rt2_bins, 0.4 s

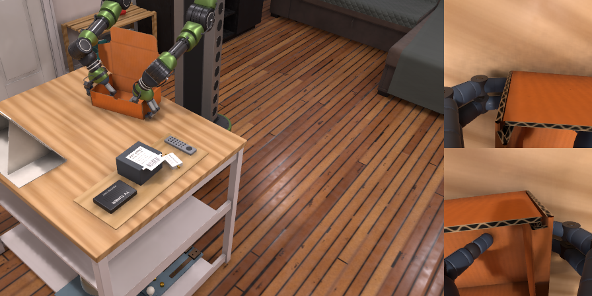R 634 -100 14, -6 -3 -100, 3 -100 3, 61, tips 0 -40 138, 12 38 139, -12 38 139. L 652 122 3, 7 1 -100, 4 -100 -1, 21, tips 0 20 127, 12 -18 128, -12 -18 128. Base. Camera 1905 957 1051, -73 -28 -63, -40 91 6

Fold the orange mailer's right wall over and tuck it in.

0 128 128 128 128 128 128 117 128 128 128 128 128 128 128 128 128 128 132 128 128 128 128 252 128 125 127 128 129 128 128 130 128 128 128 128
